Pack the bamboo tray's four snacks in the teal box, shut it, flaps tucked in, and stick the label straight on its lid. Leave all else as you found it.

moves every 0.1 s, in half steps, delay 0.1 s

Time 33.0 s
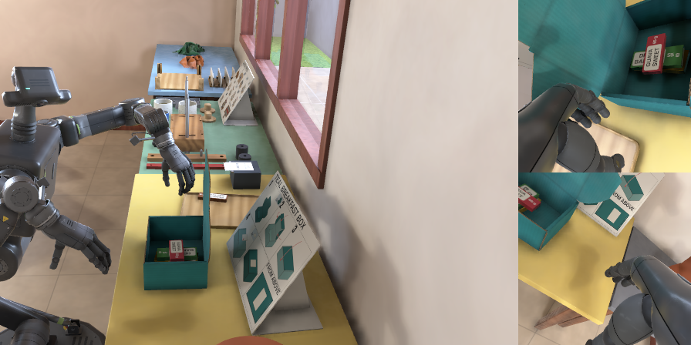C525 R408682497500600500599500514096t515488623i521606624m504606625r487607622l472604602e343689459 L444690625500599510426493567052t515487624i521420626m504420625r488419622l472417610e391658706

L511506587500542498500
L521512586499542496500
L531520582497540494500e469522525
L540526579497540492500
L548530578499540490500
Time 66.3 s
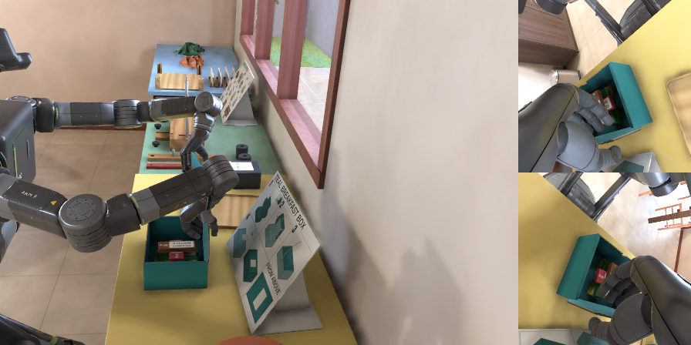C525 R478676531533588534406527522026t516526624i521567625m504566625r488566622l472570609e420642480 L466676619541588476584473547024t515474625i521435626m504436626r487433621l472432609e398644659

R502498502500498502500t499503500i500496500m500495500r500495500l500494500 L502496500t500494500i500506500m500506500r500505500l500505500
R502496502t500503500i500496500m500495500r500495500l500494500 L502498500500500502500t500494500i500506500m500506500r500505500l500505500
R502496502498500502500t500504500i500496500m500495500r500495500l500494500 L502498500500500502500t500494500i500507500m500506500r500505500l500505500
R502498500498500502500t500504500i500496500m500495500r500494500l500494500 L502498502t499494499i500507499m500506499r500505500l500505500
R502498500t500504500i500496500m500495500r500494500l501494500 L502498502500498502500t500497499m500502499r500505500l501506500
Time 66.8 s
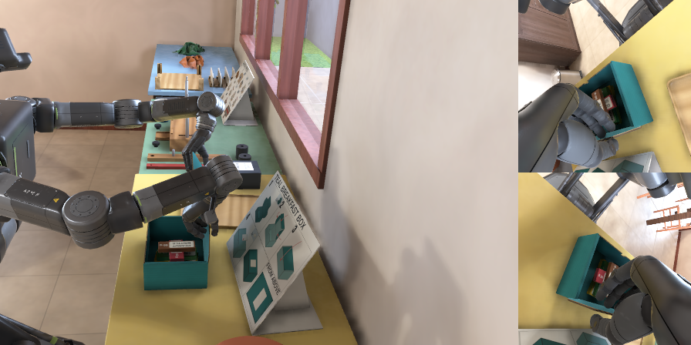C525 R480676531531589534406525522014t515531624i521561625m504558625r488558622l472561610e421641483 L467676619539589476584476548006t515466625i521445626m504445626r487441622l472440609e399643658

R502498500500500502500t500504500i500496500m500495500r500494500l501494500 L502498502498498502500t501490497i499504498m501503498r500509500l501508500
R496498501500508502500t500499500i500496500m500495500r500499499l500495500 L498498500498492502500t502483494i499506497m501505497r500503499
R490498500500516502500t500499500i500496500r500500499e491502479 L491498497498484502500t502477491i499508496m501507497r501504498
R482498501502526502500i500496500e484510462 L483498496498474500500t502479492i499509496m500506497r501505498
R478498501504532501500i500495500e481514454 L479498495496468501500r501504498l500502499
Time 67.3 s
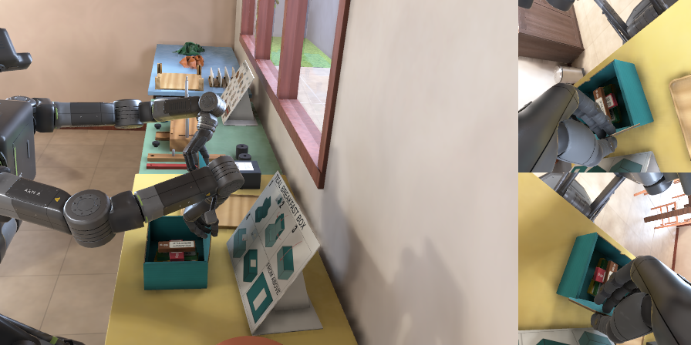C525 R479676531532589532407523528008t514530625i521555625m504552626r487554621l472553610e420641480 L467676619539589478581478554000t515463624i520449624m504446625r487445622l472448610e398645659

R474498502506538501500t501506499i500499500m500498499l500498500e476516447 L477498493494462499500
R472498504506542501500t502515496i500496498m500496498r500499500l500497500e474518447 L476498491494458499500t503480492i500508497r501504498
R473498506506544501500t503522493i499493496m500494497r500498499l501498499e472518450 L476498489494456499500
R473498506506544501500t504523492i499493496m501493496r501497499l502496499 L476500489492454501500
R475498508508544501500i500495498m501491496 L478500487492454499500e467514537
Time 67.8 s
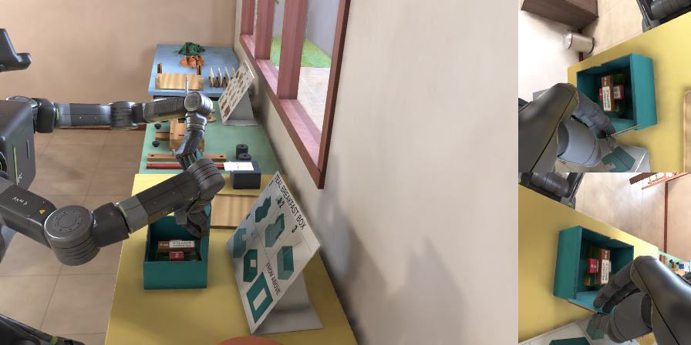C525 R474676532540588524421521558001t513534624i520548623m504553626r487555622l471553610e414645467 L462676617545588488560480578000t514463624i520450624m504446625r487445622l471447610e391650669

R477500508508546501500m501490495r501497499l502496498 L480500487494454499500
R477500509506546501500l502495498 L480500487494456499500t505480493i500507497l502504499
R477500511506546501500 L482500485492454499500
R480500513508546499500 L483500484493454497500
R482500513508548499500 L485500484493454497500
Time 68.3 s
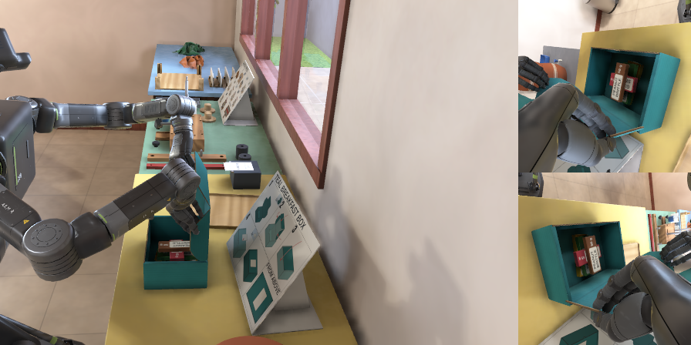C525 R468676534547588513446517583000t513535624i521547623m504552626r488555622l472554610e408647459 L458676612548588501528484595000t514463624i521451624m504446625r487444622l472445610e384652676

R484498515508548499500 L487500482493454497500
R486498514506548499500 L489500481493454497500
R488498516506548497500t506519493i499498499r500496498l503493497 L491500481493454497500t506480492i500505498m500505498l503507498
R488498516508548497500 L491500481493454495500
R489498518508548497500e497492494 L493500481495452495500
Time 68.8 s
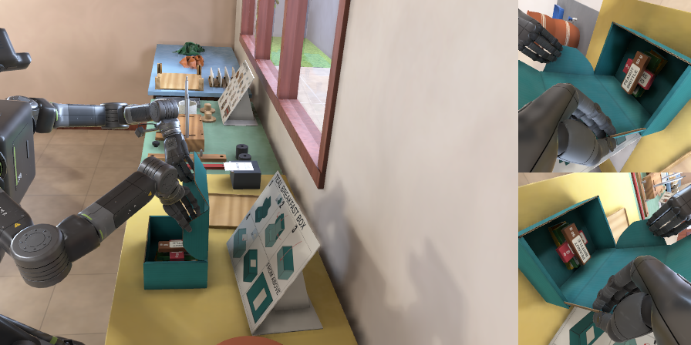C525 R464676539550587498480514597000t513535624i521547623m505552626r488555622l472555611e405647456 L455676607548587515493487599000t514463624i521451624m504446625r487443623l472444611e383653677

R491498520508550497500 L495498479495452495500
R495498519505548495500 L499498480495452495500
R497498521505548495500 L501498480495452495500t507480492i499504498l502508497
R499496520505550495500 L503498479495452495500
R501496520505548493500 L505496481495454495500m501505498e526498470
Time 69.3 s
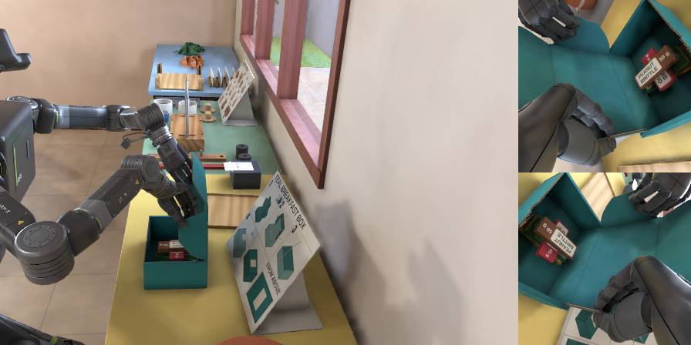C525 R462676544549586483516510598000t513534624i520547622m505552626r488556622l473556611e408647459 L455676601543585529458491590000t514464624i521451624m503446625r487443623l473444611e387654672

R502496516505540493500t507519494i500499500l501492497 L504496487497460494500r500507497
R501498510503530493500 L501498492499470494500
R490504501504520487500 L490506498500482486500l501508497
R477512493505512477500 L476514502501490478500i500503499
R464522487505506467500t506520493i500499499l500493498 L462524504503494467500t507479492r501506497
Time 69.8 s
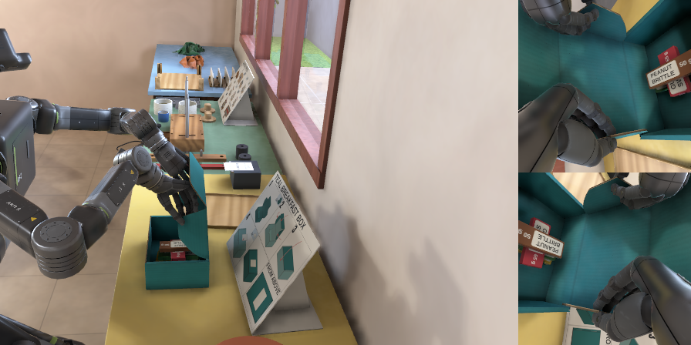C525 R461677548549583475538505592000t514534624i520547623m505552626r488555622l473555610e410649462 L454677598542583537439495579000t515464624i521451624m504446625r487443622l473444610e390656669

R457530486506504461500 L454530505502496461500l500507498
R455538484508504458500 L452538503504496457500
R455542486508504456500 L454544505504496457500
R459548486508504456500l499492497 L456550505504496457500t507480492
R464550487508502458500 L460552506502498457500
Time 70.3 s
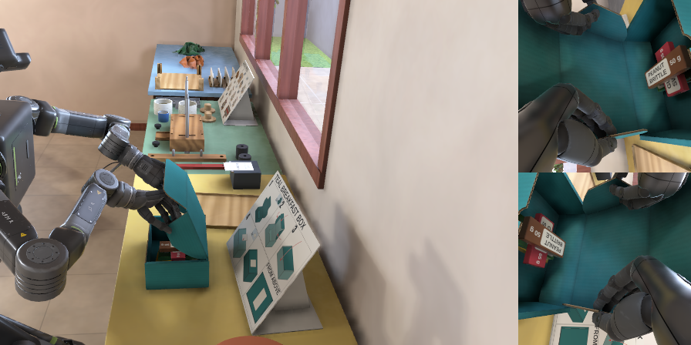C525 R451685546574564479536488592000t514534624i520547623m505552626r488556622l473556611e401661456 L445685597566564540441512580000t515463624i521451624m504446626r487443622l473444611e381668673

R468554487508502458500 L462556506502498457500m500504498
R472556488508502458500t507519493l498493498e447562486 L466558505502498459500e444560506
R478556487508504462500e452554491 L473558506503498463500
R484556488509502466500l497494498e457548496 L479558507501498467500
R488552490508502473500 L485552508500498472500
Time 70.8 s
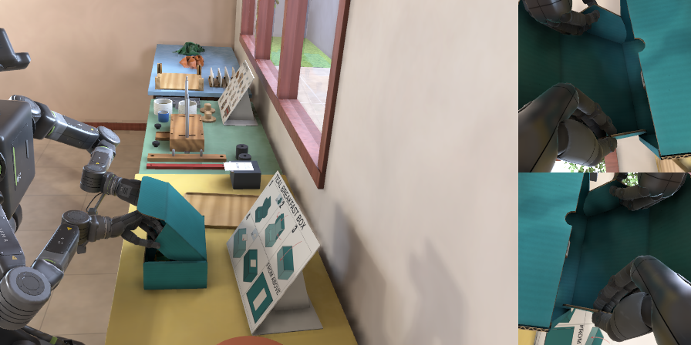C525 R444697545591537483528473592000t514534624i520547623m505552626r488555622l473556610e390675453 L437696596584537540449527582000t515463624i521451624m504446626r487443622l473444611e369682674

R495542491507502479500 L491544507499498478500l499507498
R499524492 L495526509496498488500
Ll499508498
R503504491504504499500i500499500l496494499 Ll498507498
R505502491 Li499503499
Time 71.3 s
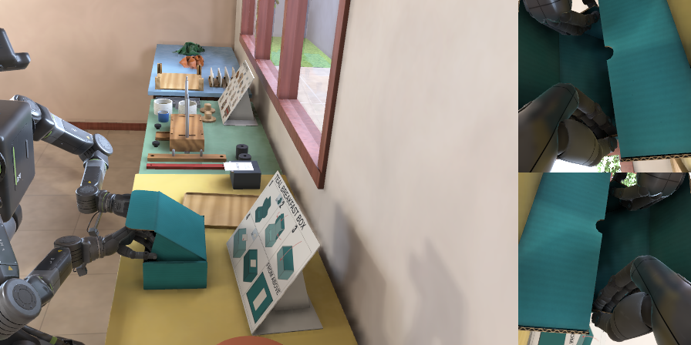C525 R442703545595525484523468592000t514534624i520547623m504551626r488555621l473556610e387679453 L436702596588525540453532583000t515464624i521451624m504446626r487443622l473444611e365686673

hold
Lt508480492
Rt503510497i500500499m500495498r500498499l499497499 Lt504489497i500501499m500502499r501503499l500504499
Rt499500500i500501500m500499500r500500501l500500499 Lt500499500i501500500m500501500r500501500l500501500
Rt500499500m500501500r500501500l500501500 Lt500501500i500499500m500499500r500499500l500499500
